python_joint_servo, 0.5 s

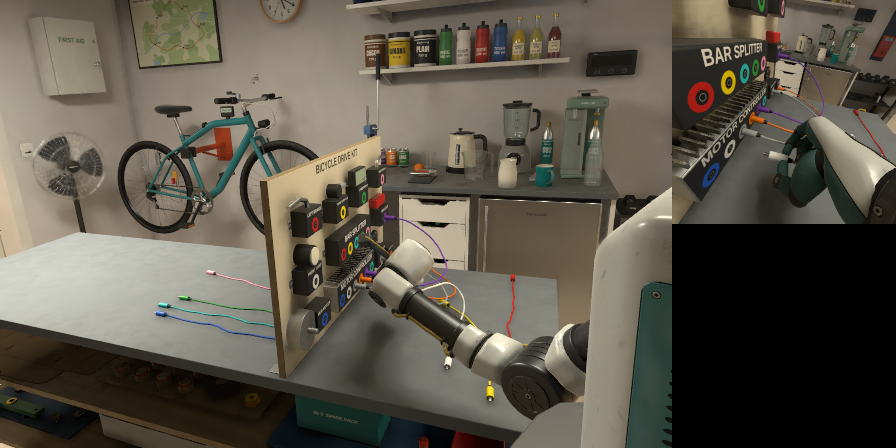R joints 32 7 77 -29 -66 82, 637 -377 77, 51 2 -86, 29 -95 15, 1, tips 18 35 106, 19 56 108, 7 45 62, -10 43 56, -22 42 51. Torso joints 359. Base. Camera -17 399 560, 69 -67 -29, -71 -71 -5
arm.servo_j([0.552, 0.125, 1.340, -0.508, -1.159, 1.424])
arm.gripper.move(0.001)
arm.move_thumb(0.018, 0.035, 0.106)
arm.move_index(0.019, 0.056, 0.108)
arm.move_middle(0.007, 0.045, 0.062)
arm.move_ring(-0.010, 0.043, 0.056)
arm.move_little(-0.022, 0.042, 0.051)
torso.move(0.359)
base.move(0.000, 0.000, 0.000)

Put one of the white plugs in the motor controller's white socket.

arm.servo_j([0.634, 0.086, 1.154, -0.577, -1.069, 1.491])
arm.gripper.move(0.000)
arm.move_thumb(0.019, 0.039, 0.104)
arm.move_index(0.020, 0.051, 0.105)
arm.move_middle(0.007, 0.044, 0.063)
arm.move_ring(-0.010, 0.042, 0.056)
arm.move_little(-0.021, 0.041, 0.051)
